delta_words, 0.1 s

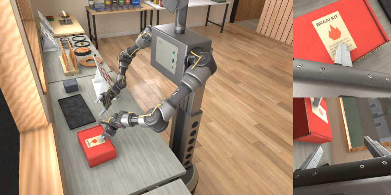R -315 946 1216, -43 11 -90, -12 -99 -7, 110. L -267 1031 1010, -57 81 10, 18 0 98, 0. Base. Camera 1125, 1 57 82, 100 -3 0

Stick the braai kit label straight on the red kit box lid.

R left 1 down 1 tipaway 0 L right 6 up 18 near 10 tipaway 0 open 1 B500500500
